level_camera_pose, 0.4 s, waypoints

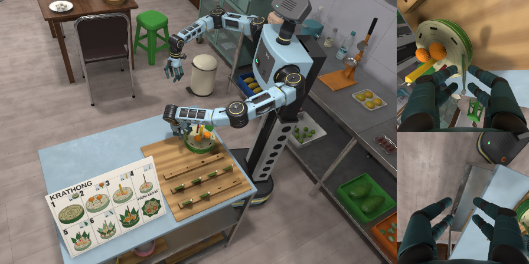R -25 1124 1397, -1 98 -17, 73 -11 -68, 36, tips 19 -26 131, 19 26 131, -19 26 131, -19 -26 131. L 51 1167 1019, 32 89 33, -92 37 -12, 17, tips 19 17 131, 19 -17 131, -19 -17 131, -19 17 131. Base. Camera 2076, 8 75 66, 99 -11 0
R494781599499598483573489432036t500500500i500500500m500500500r500500500 L513792505532589533408537488017t500500500i500500500m500500500r500500500 B500500500

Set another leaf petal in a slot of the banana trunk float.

Rt500500499i500501500r500501500 L510781493520591536419536454018
